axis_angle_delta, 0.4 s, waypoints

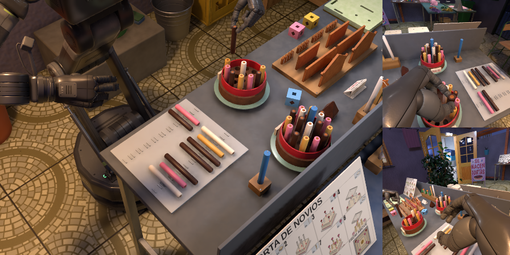R 411 -247 1157, -15 78 -61, 88 39 28, 24, tips 15 27 124, 23 66 126, 7 66 125, -10 40 66, -21 39 60. L 408 248 1052, -7 -63 -77, -100 8 3, 4, tips 15 -32 124, 16 -56 125, 7 -45 63, -10 -43 56, -21 -40 52. Base. Camera 1104 -602 1932, -45 42 -79, 68 73 0

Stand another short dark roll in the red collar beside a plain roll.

right position: 0.0 -0.1 0.0; gripper: 2.4; thumb: 0.0 0.0 0.0; index: 0.0 0.0 0.0; middle: 0.0 -0.1 0.0; little: 0.0 0.0 0.0
left position: 0.0 0.0 -6.5; rotation: 0.07 -1.00 0.02 2.1; gripper: 0.0; thumb: 0.0 -0.9 -0.2; index: 0.2 1.0 -0.4; middle: 0.0 0.1 0.1; ring: 0.0 0.0 0.0; little: 0.0 -0.1 0.0
base: 0.0 0.0 0.0
